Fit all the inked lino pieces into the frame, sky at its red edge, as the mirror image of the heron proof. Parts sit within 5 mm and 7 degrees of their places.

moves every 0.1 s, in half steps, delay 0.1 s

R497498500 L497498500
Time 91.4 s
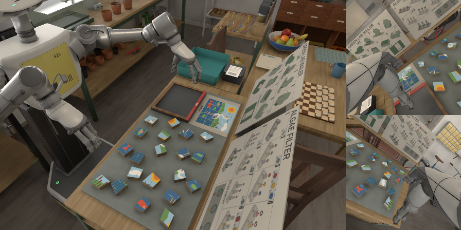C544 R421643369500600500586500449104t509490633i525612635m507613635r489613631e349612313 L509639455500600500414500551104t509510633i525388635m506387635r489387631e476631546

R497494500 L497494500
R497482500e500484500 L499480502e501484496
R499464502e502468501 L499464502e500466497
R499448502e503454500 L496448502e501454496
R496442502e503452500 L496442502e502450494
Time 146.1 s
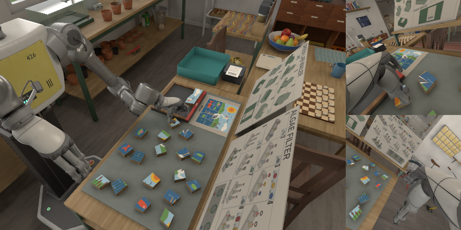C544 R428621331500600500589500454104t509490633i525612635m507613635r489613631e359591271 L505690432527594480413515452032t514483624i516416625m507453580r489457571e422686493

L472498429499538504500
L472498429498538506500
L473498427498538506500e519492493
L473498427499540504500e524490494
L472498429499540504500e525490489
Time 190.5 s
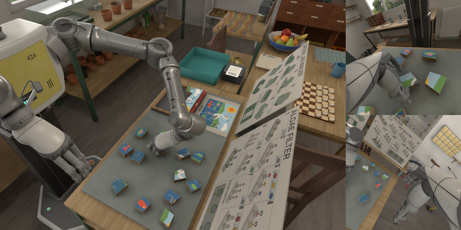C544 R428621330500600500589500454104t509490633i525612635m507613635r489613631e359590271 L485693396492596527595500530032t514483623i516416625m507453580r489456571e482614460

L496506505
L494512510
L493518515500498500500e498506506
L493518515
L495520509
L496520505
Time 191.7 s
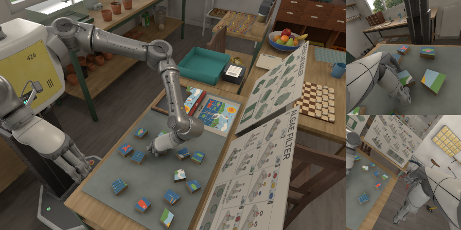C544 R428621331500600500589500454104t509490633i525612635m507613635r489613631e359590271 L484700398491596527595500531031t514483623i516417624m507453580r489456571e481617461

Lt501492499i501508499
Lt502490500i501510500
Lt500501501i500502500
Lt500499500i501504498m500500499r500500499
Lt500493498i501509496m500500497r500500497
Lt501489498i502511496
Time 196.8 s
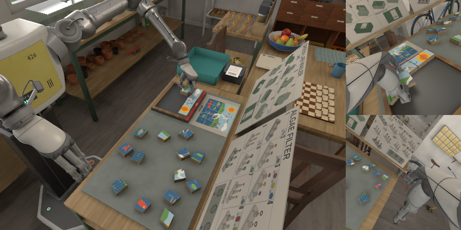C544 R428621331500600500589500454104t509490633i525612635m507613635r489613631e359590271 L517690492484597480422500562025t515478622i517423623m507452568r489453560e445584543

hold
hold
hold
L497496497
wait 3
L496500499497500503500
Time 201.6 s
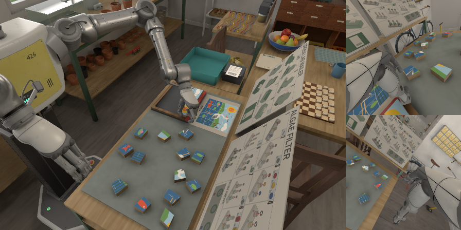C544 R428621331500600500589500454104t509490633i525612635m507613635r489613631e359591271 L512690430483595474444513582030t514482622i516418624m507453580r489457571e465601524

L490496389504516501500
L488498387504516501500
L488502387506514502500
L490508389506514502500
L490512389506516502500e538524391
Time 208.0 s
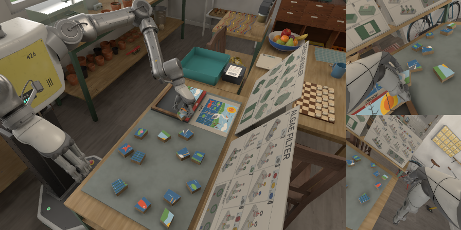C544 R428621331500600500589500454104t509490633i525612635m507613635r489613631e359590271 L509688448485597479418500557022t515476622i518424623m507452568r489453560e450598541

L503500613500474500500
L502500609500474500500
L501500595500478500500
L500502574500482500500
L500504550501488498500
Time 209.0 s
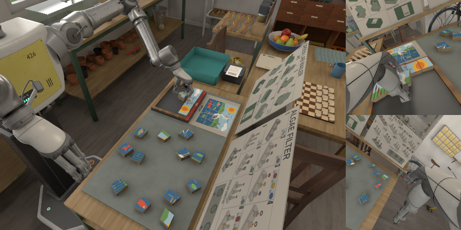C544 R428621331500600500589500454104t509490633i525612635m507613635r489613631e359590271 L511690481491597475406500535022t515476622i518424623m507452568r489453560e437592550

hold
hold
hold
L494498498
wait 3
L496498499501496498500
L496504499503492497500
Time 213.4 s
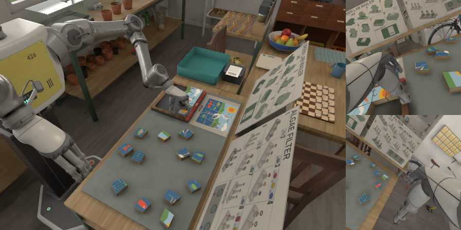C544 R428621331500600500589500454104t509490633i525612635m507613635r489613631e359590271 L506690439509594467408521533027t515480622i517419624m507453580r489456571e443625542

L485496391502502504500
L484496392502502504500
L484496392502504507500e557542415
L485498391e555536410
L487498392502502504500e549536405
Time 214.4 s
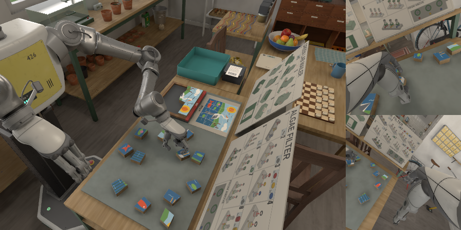C544 R428621331500600500589500454104t509490633i525612635m507613635r489613631e359590271 L500690385499596471408511538027t515480622i517419624m507453580r489456571e465645501

L485498391502502504500e522510390
L485500391502502504500
L486504393500502506500
L486508393500504506500
L486512393502504504500e498500388
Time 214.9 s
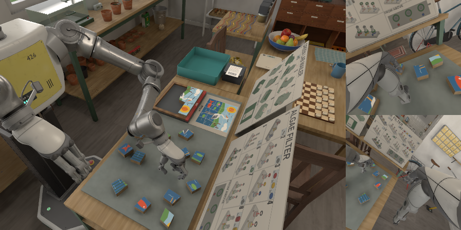C544 R428621330500600500589500454104t509490633i525612635m507613635r489613631e359590271 L496692354493596473409505541027t515480622i517419624m507453580r489456571e469648468

L486510393502502504500e494494387
L486508396502502504500e487492389
L489502412500502503500e484492405
L490500431500502503500e485490425
L494498455
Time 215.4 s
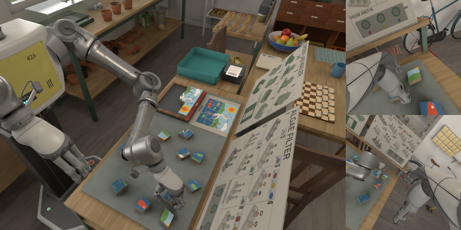C544 R427621330500600500589500454104t509490633i525612635m507613635r489613631e359590271 L492694329488596476410500543027t515480622i517419624m507453580r489456571e467646442

L498496475
L499498492
hold
hold
hold
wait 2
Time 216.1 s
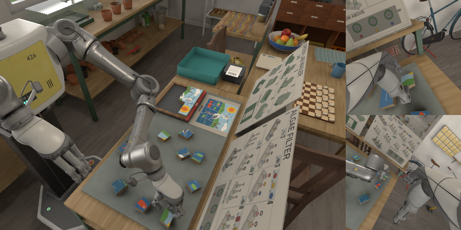C544 R427621330500600500589500454104t509490633i525612635m507613635r489613631e359590271 L492694325488596475410500543027t515480622i517419624m507453580r489456571e466645438

L500498506
L502498507
hold
hold
hold
L498504496
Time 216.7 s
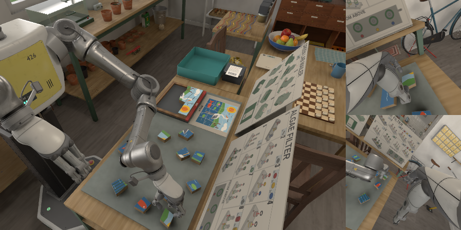C544 R428621330500600500589500454104t509490633i525612635m507613635r489613631e359590271 L493694326488596475410500543027t515480622i517419624m507453580r489456571e466645439

L498512493500498500500
L498518490
L498520490
L497520495
L499518502
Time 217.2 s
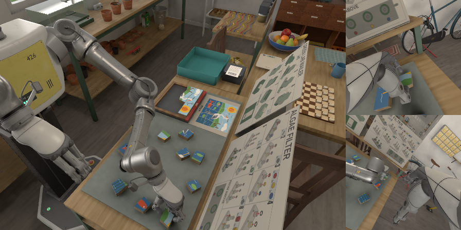C544 R428621330500600500589500454104t509490633i525612635m507613635r489613631e359590271 L492698323488596475409500542027t515480622i517419624m507453580r489456571e464647436

L499510502
L499502502
hold
hold
Lt500497500i500504500
Lt501494500i501507500
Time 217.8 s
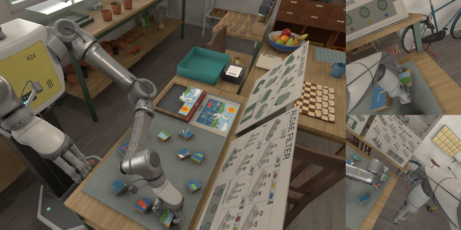C544 R428621330500600500589500454104t509490633i525612635m507613635r489613631e359590271 L492700323489596475409500542027t515479622i517420624m507453580r489456571e463648436

Lt501490500i501510500
Lt502489500i501511500
Lt500499500i500503499
Lt500495498i501507497m500500497r500500497
Lt500490496i502511494
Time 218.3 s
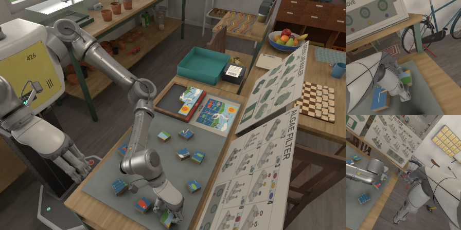C544 R427621330500600500589500454104t509490633i525612635m507613635r489613631e359590271 L492700323489596475409500542021t515476623i517424624m507453580r489456571e463648436

Lt501489497m500500496r500500497
Lt501487497i502512496m500500497r500500497
Lt501487498m500500497r500500497
L499496504t501487498m500500497r500500497
L500492503t501487497m500500497r500500497
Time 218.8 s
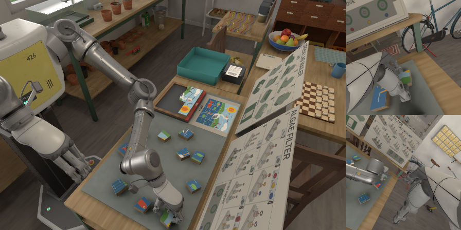C544 R427621330500600500589500454104t509490633i525612635m507613635r489613631e359590271 L492700323489596475409500542020t515475622i517425623m507453574r489456566e463648436

L500480503t501488497m500500497r500499497
L499460502t501488497m500500497r500499497
L498450509t501488497m500500497r500499497e517474504
L499452520t501488497m500500497r500499498
L505462541t501488497m500499498r500499498
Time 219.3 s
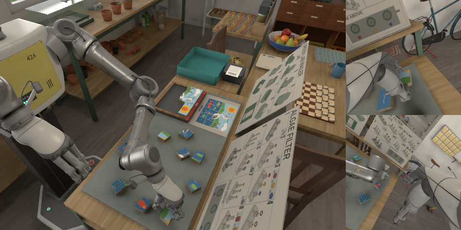C544 R427621330500600500589500454104t509490633i525612635m507613635r489613631e359590271 L492691324489596475409500542020t516475622i517425623m507453570r489455561e466644438

L505474565t501488497m500499498r500498499
L507484587t501488498
L508492601t501488498m500499499e520502593
L510498611502500501500t501488498e517500604
L509500616t501488497e510498606
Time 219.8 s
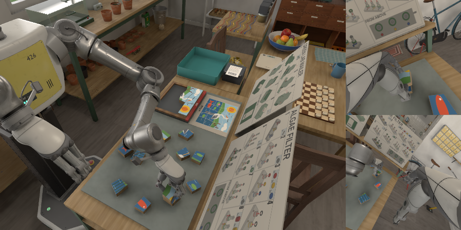C544 R428621330500600500589500454104t509490633i525612635m507613635r489613631e359590271 L495688346489596475409501542021t515475622i517425623m507451568r489453560e471645459

L508500614t501488497e504496606
L509498613t501488497e500492605
L511500614t501488497e496488604
L511500614t501488497e491482606
L511500614t501488497e486478603
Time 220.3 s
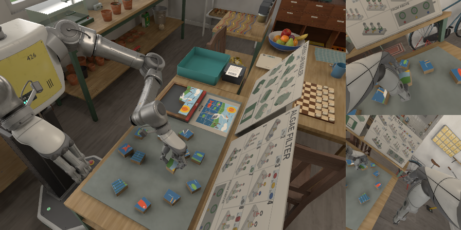C544 R428621330500600500589500454104t509490633i525612635m507613635r489613631e359590271 L497688372489596475409500542021t516475622i517425623m507451568r489453560e471644482

L509498613t501488497e481474602
L509498613503500500500t501488497e477468601
L509500613t501488498e473462600
L508500611t501488498e469456595
L508500611t501488498
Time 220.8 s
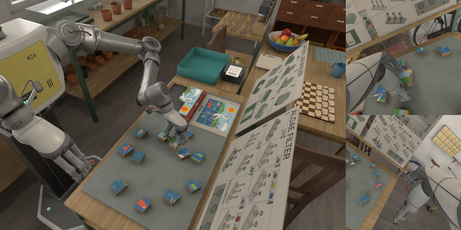C544 R428621331500600500589500454104t509490633i525612635m507613635r489613631e359590271 L500688404489597476409500542021t515475622i517425623m507451568r489453560e463634515

L509498610t501488497
L509498613t501488497
L509498613t501488497
L508498611t501488497
L509498610t501488497
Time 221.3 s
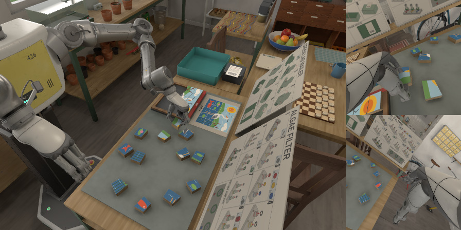C544 R428621331500600500589500454104t509490633i525612635m507613635r489613631e359590271 L503688433489597476409500542020t516475622i517425623m507451568r489453560e452619537

L509498610t501488497e459426552
L509498610t501488497e460424544
L508500611t501488497e460428537
L505500602t501488497e465436528
L504500585501500498500t501488498
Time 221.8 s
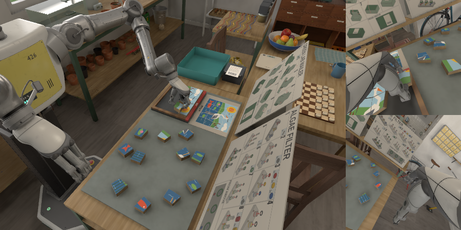C544 R428621331500600500589500454104t509490633i525612635m507613635r489613631e359591271 L505688462489596476409500542020t516475622i517425623m507451568r489453560e440600548

L503502561t501488498
L502504538t501488498
L499502520502500501500t501488497
L499504507t501488497
Lt501488497
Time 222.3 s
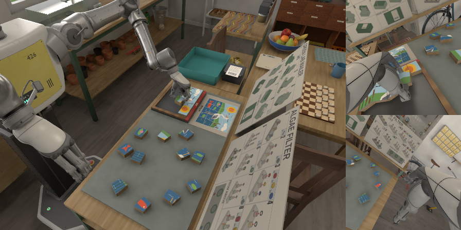C544 R428621331500600500589500454104t509490633i525612635m507613635r489613631e359590271 L507689471489597477409500542021t515475622i517425623m507451568r489453560e438595550

L496500499t501488497
L496498499t501488497
Lt501488497
Lt501488497
Lt501488497
Lt501488497
Lt501488498
Lt501488498
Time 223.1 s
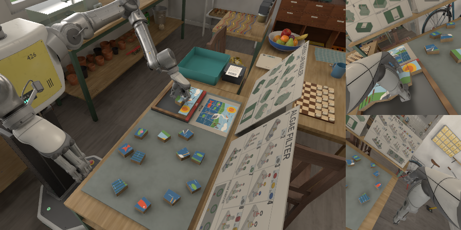C544 R428621331500600500589500454104t509490633i525612635m507613635r489613631e359590271 L507689471489597477409500542020t516475622i517425623m507451568r489453560e438596550

L495498496t501488497
L494498495t501488497
Lt501488497
L496496499t501488497
Lt501488497
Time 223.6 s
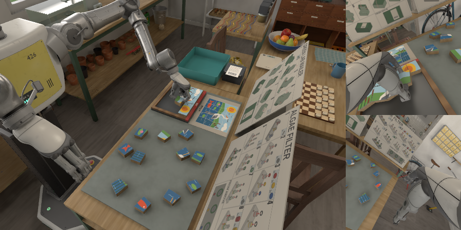C544 R428621331500600500589500454104t509490633i525612635m507613635r489613631e359590271 L506689471489597477409500542020t516475622i517425623m507451568r489453560e438596550

Lt501488497
L499500502498500496500t501488497
L500504503497498495500t501488497
L497510503497498495500t501488498
L496510502t501488498
L497510500t501488498
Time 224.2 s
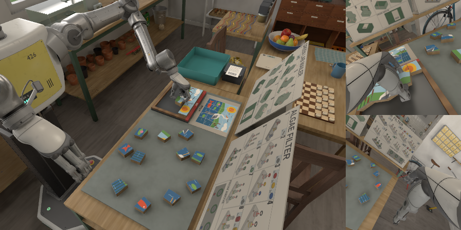C544 R428621331500600500589500454104t509490633i525612635m507613635r489613631e359590271 L507691471492597475409503541020t516475622i517425623m507451568r489453560e436600551

L501508498497500497500t501488497
L503508500495500496500t501488497
L502506504495500493500t501488497
L499506504490500487500t501488497
L493508505484500481500t501488497
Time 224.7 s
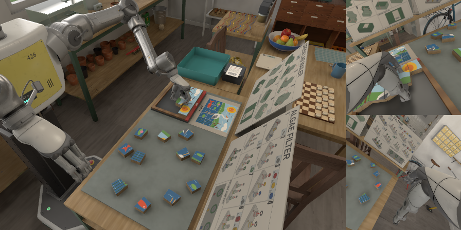C544 R428621331500600500589500454104t509490633i525612635m507613635r489613631e359590271 L508693471496596472409508541020t516475622i517425623m507451568r489453560e433607553

L490508505480500478500t501488497
L491508508481500476500t501488497
L492506506487498484500t501488497
L495502503494498492500t501488497
Lt501488498
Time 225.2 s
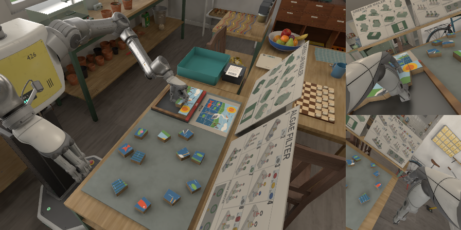C544 R428621331500600500589500454104t509490633i525612635m507613635r489613631e359590271 L507695472511591460412528538020t516475622i517425623m507451568r489453560e418626557

Lt501488498
Lt501490498i502510497
L498498499t500496499i500504499
Lt500500499i499500500
L501498498t500501500i500499500
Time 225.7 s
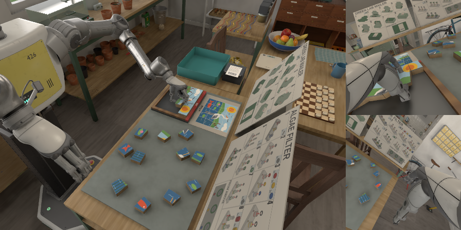C544 R428621331500600500589500454104t509490633i525612635m507613635r489613631e359590271 L507696472511591459412528538021t515476622i517425624m507451568r489453560e418627557

L501496498i500499500
L500492497t500501500
L498486499t500502500i500498500
L497478500t499506500i499494499m500501503r500501503
L496472499t499504500m500501506r500501505
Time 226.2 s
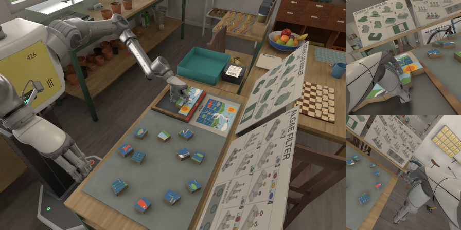C544 R428621331500600500589500454104t509490633i525612635m507613635r489613631e359590271 L508694472511591459412528538025t515478622i517422624m507451568r489453560e419625557

L495476496502504501500m500501506r500501506
L495482490502510501500i500499500m500500507r500501506
L493488481502518501500m500500506r500501505
L492494472503526503500m500500506r500502504
L490498465505532504500
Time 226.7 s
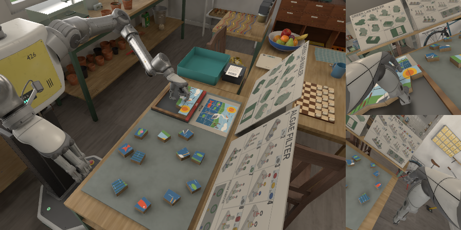C544 R428621331500600500589500454104t509490633i525612635m507613635r489613631e359590271 L507690470508591459415527544030t514481622i516417623m507453577r489455568e422618557

L488498461505538504500r500501502
L487496457503540505500
L487494457505540504500
L485494459505540504500e565468458
L485496459506540502500
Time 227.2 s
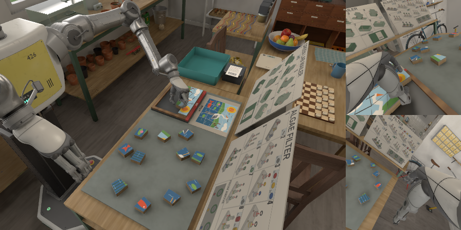C544 R428621331500600500589500454104t509490633i525612635m507613635r489613631e359590271 L504690459491593463435522573030t514482622i516417623m507453580r489456571e442604547

L484498457507542504500
L485498456507542504500
L485498456506540502500
L485498456506540502500
L484496455507540501500
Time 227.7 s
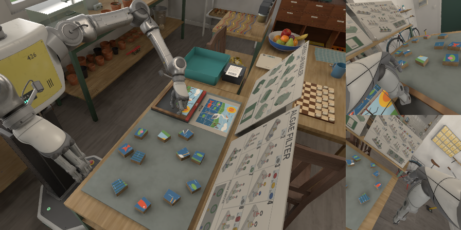C544 R428621331500600500589500454104t509490633i525612635m507613635r489613631e359590271 L500690449478594474464517592030t514482622i516417623m507453580r489456571e454603537

L485496453507540501500
L485496453507540501500
L486496454507542501500
L485496456506540500500
L484498455507540498500
